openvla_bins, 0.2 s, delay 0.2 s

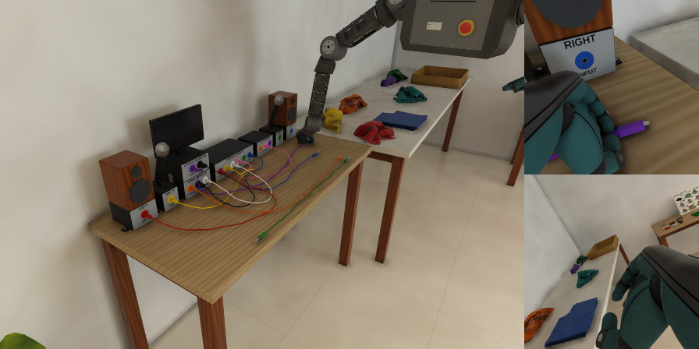R 1012 -366 1463, -51 6 86, 76 -43 48, 9, tips 18 30 106, 18 64 108, 7 43 75, -10 40 66. L 252 -171 1912, 34 62 70, 70 33 -63, 0, tips 18 -34 105, 19 -54 107, 7 -43 74, -10 -40 66. Base. Camera 726, -1 -89 -46

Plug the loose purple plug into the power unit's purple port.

128 128 128 128 128 128 24 128 128 128 128 128 128 128 128 128 128 128 128 128 128 128 128 128 128 0 128 127 128 128 128 128 128 128 126 128 128 126 128 128 128
